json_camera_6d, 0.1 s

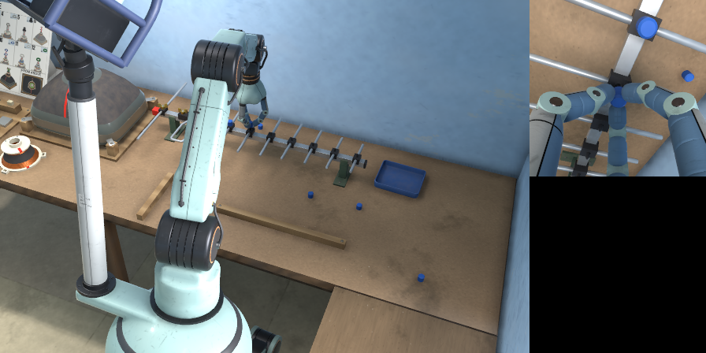R -44 -163 1764, -1 73 68, 51 -58 63, 10, tips 0 -12 146, 11 7 146, -13 7 146. Base. Camera 1915, 0 -74 -68
{"arm": {"position": [-0.044, -0.163, 1.764], "rotation": [-0.861, -0.352, 0.368, 0.509, -0.583, 0.633], "gripper": 0.010, "thumb": [0.000, -0.012, 0.146], "index": [0.011, 0.007, 0.146], "middle": [-0.013, 0.007, 0.146]}, "base": [0.000, 0.000, 0.000]}

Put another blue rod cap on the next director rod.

{"arm": {"position": [-0.044, -0.158, 1.767], "rotation": [-0.861, -0.352, 0.367, 0.509, -0.584, 0.632], "gripper": 0.000, "thumb": [0.000, -0.002, 0.141], "index": [-0.001, -0.001, 0.139], "middle": [0.000, 0.001, 0.139]}, "base": [0.000, 0.000, 0.000]}
